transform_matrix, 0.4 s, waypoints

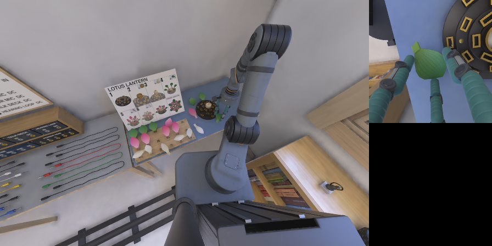R 436 -110 54, -15 7 -99, 61 79 -3, 55. Base. Head -4 61. Camera 5 164 759, 48 -3 -88, -7 -100 0
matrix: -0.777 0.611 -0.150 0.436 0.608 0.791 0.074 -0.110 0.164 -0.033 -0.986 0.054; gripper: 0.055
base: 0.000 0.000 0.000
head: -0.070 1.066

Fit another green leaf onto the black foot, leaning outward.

matrix: -0.501 0.858 -0.112 0.463 0.865 0.490 -0.109 -0.122 -0.039 -0.152 -0.988 0.072; gripper: 0.042
head: -0.073 1.065
